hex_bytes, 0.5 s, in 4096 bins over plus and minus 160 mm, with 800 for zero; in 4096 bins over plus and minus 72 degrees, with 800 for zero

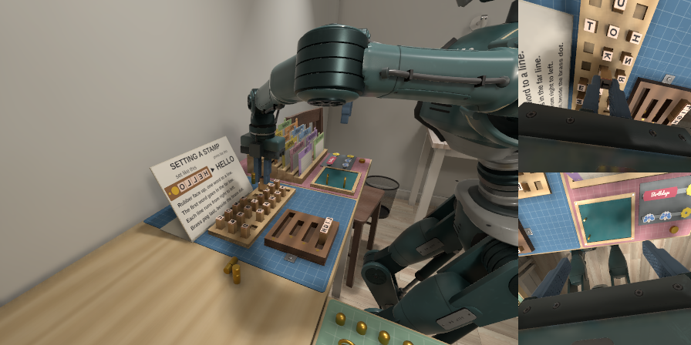R 273 156 791, 0 100 0, 38 0 92, 110. L 7 296 629, -1 100 1, 88 1 -47, 15. Base. Camera 387, 0 40 91, 100 1 0

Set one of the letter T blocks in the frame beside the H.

8008008008008008000004B3CFB7FA800800800FFF800800800
